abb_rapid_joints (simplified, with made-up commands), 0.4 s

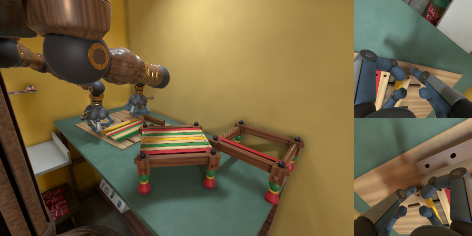R joints -8 77 -92 52 85 -72 -136, 750 244 45, 1 17 -98, -96 -26 -6, 15, tips 0 0 178, 34 0 132, 0 34 132, -34 0 132. L joints 58 83 -118 139 61 -92 57, 422 268 43, 2 24 -97, -88 47 10, 15, tips 0 0 179, 34 0 132, 0 -34 132, -34 0 132. Torso joints 302. Base. Camera -152 -632 517, 81 47 -37, 51 -86 3
T_ROB_R: MoveAbsJ [-7.7,77.1,-91.6,52.0,85.1,-71.7,-135.8], v10, fine, tool0;
T_ROB_R: g_MoveTo 14.6;
T_ROB_R: Set_thumb [0.0,0.2,178.4];
T_ROB_R: Set_index [34.0,0.3,131.8];
T_ROB_R: Set_middle [-0.1,34.4,131.9];
T_ROB_R: Set_ring [-34.4,0.1,131.9];
T_ROB_L: MoveAbsJ [57.8,82.5,-117.8,139.1,61.1,-92.1,57.2], v10, fine, tool0;
T_ROB_L: g_MoveTo 15.2;
T_ROB_L: Set_thumb [0.0,0.4,178.9];
T_ROB_L: Set_index [33.7,-0.3,132.2];
T_ROB_L: Set_middle [-0.2,-34.5,132.0];
T_ROB_L: Set_ring [-33.8,-0.1,132.0];
Set_torso [302.1];
Set_base [0.0,0.0,0.0];

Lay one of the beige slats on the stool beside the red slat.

T_ROB_R: MoveAbsJ [-7.7,75.9,-91.7,52.0,84.1,-70.8,-135.7], v50, fine, tool0;
T_ROB_R: g_MoveTo 14.5;
T_ROB_R: Set_thumb [0.0,-0.2,178.5];
T_ROB_R: Set_index [34.1,0.3,131.8];
T_ROB_R: Set_middle [-0.1,34.2,131.8];
T_ROB_R: Set_ring [-34.5,0.1,131.8];
T_ROB_L: MoveAbsJ [57.6,81.6,-119.2,137.5,59.5,-91.3,56.5], v40, fine, tool0;
T_ROB_L: g_MoveTo 15.3;
T_ROB_L: Set_thumb [0.0,0.7,178.9];
T_ROB_L: Set_index [34.0,-0.4,132.7];
T_ROB_L: Set_middle [-0.1,-34.7,131.8];
T_ROB_L: Set_ring [-34.0,-0.2,131.9];
Set_base [0.0,0.1,0.0];
